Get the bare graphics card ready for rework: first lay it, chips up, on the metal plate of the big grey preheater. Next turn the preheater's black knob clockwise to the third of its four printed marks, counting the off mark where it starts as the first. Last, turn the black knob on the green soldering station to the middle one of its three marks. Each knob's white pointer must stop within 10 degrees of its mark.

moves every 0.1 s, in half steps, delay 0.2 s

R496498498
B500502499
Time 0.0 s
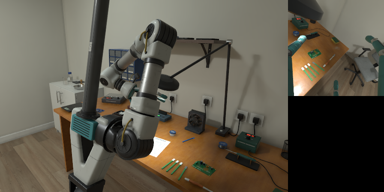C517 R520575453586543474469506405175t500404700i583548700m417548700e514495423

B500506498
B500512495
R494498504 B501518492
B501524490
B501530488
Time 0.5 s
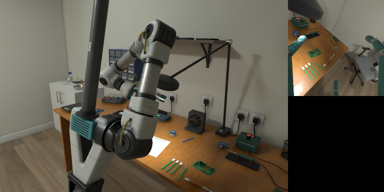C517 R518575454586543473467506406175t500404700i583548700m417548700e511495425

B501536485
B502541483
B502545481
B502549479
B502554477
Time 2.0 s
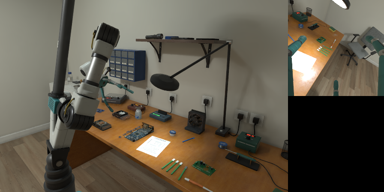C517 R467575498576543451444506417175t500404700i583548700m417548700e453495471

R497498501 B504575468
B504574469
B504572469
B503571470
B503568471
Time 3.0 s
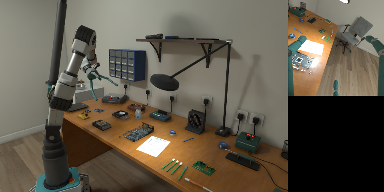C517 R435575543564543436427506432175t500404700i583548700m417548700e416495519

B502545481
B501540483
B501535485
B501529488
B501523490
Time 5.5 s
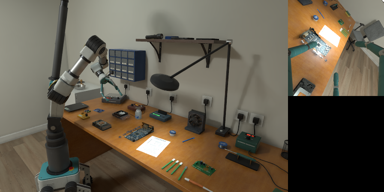C517 R454598572560558445450473418112t500438700i554532700m446532700e429510537

R590568520491468533500t500511500i490494500m510494500
R592568521491468533500t500512500i490494500m510494500e553554472
R590568520492468532500t500512500i490494500m510494500
R592568521492466532500t500512500i490494500m510494500
R592568521492466532500t500503499i496498499m504498499
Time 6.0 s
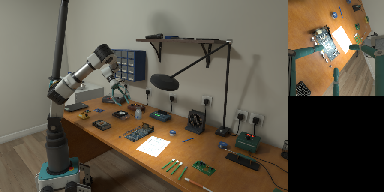C517 R473613576555569454478458412073t500458700i538522700m462522700e441521532

R592568521491466533500t500513497i484491496m516491496
R590568520491468533500t500503500i496498500m503498500
R588568519490468531500t500507499i492495499m508495499
R577570514493474525500t500496502i504502502m496502502
R563572507496480518500t500497501
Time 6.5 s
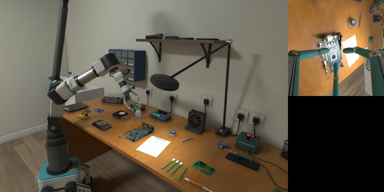C517 R492628581547579460509451413047t500469699i526515698m474515698e450534529

R542568500498486510500
R525562494e518538500
R512548493e514526504
R507534494500500500500
R504520497
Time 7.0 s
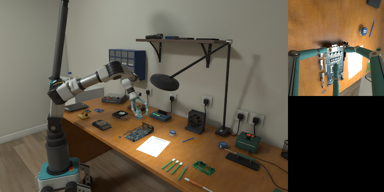C517 R501643581544582463522450416053t500466700i528516700m472516700e455543529

hold
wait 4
R496496500
R495494502
hold
hold
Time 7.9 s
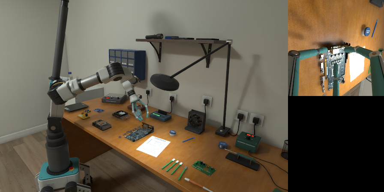C517 R502646581544582463522450416053t500466700i528516700m472516700e456545529

hold
hold
R502506496
R508516493
R514528489
R518536486
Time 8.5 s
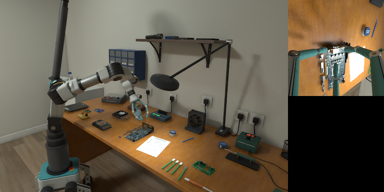C517 R502646580544582463522450416053t500466700i528516700m472516700e456545529

R518540484e515538487
R518540484e518550480
R515536487
R512530488
R508520493
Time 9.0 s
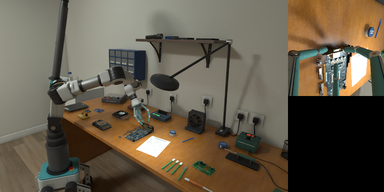C517 R506655577543582463522450416053t500466700i528516700m472516700e459552527

R504512495
R501508498
hold
hold
hold
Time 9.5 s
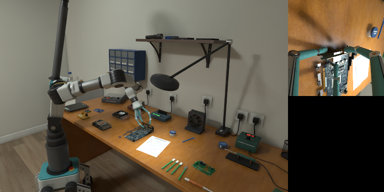C517 R508658576544582463522450416053t500467700i528516700m472516700e459555527

Rt500503500i497499500m503498500
Rt500504499i495497499m505497499
R500496500t500513497i483490496m517490496
Rt500523493i472483490m528484490
Rt500501501i501500501m499500501
R497498501t500499502i498500501m504499500
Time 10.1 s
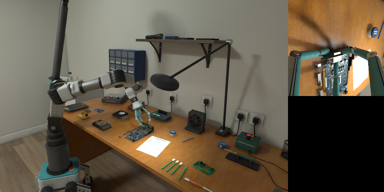C517 R508658576544582463522450416026t500479697i516508697m482510698e459555526

Rt500509498i486493496m518491494
Rt500522492i471485488m531482487
Rt500523491i469483485m533481484
Ri470484486
Rt500520493
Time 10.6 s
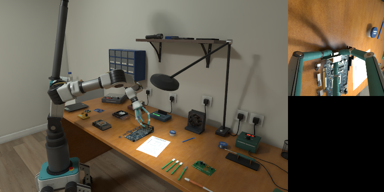C517 R508658576544582463522450416024t500482696i514508697m482510698e459555526

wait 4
R497490501
R497480501
R499462502
R497446501
R497428501m535482484
R497412501i473483486m536484484
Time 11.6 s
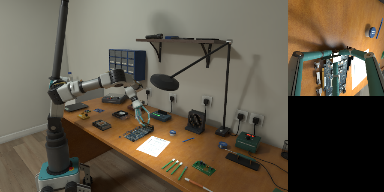C517 R508654576544582463522451416024t500482696i513508697m480509698e459553525

R496396505498496499500
R488388512497492501500
R474404528497482501500
R458428547497470501500
R448456559498462499500e485468504
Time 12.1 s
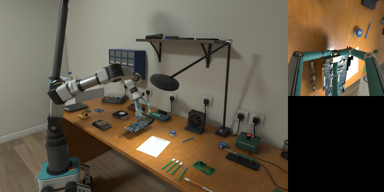C517 R507634578545582465525451417024t500482696i514508697m481509698e455543521

R443472566500456500500e489478504
R442482568500456500500i472482486m537484484e491482505
R443486566499454502500e493486506
R442488568497454501500
R443486566497454501500
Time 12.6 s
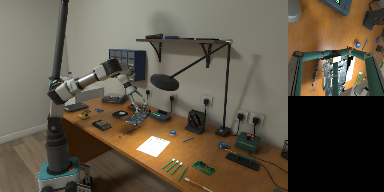C517 R496628591554582480549451428024t500482696i514508697m481510699e452537522

R443486566498456499500
R444486567500456500500
R444488567500456500500
R444486567500454500500
R444486567498454499500e498496508
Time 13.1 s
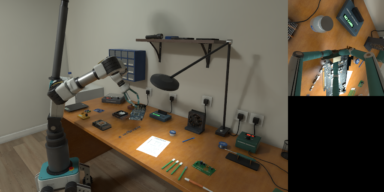C517 R485626606557582498569451447024t500482696i514508697m481510699e451535525

R444486567498454499500e498496508
R444486567498454499500e498496508
R444488567499454502500e499500511
R447486566500456500500e502504510
R447488566500456500500e505508509
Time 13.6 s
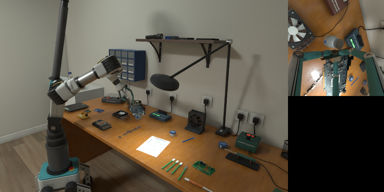C517 R474624621555582517583451473024t500482696i514508697m481510699e450534527

R447488566500454500500e506512511
R447488566498454499500
R448486568498454499500t500519494i472481486m537485484
R448486568500454500500
R448486568500454500500
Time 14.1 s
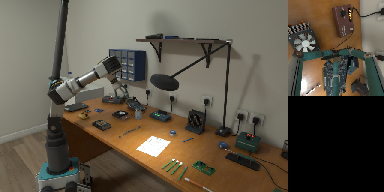C517 R463622636546582533587451501024t500482696i514507698m482510699e451535530

R449486567501456498500
R452486564501458498500i470483484m534483484
R454488560501460498500e507516519
R461490550500466500500
R466490544501470498500
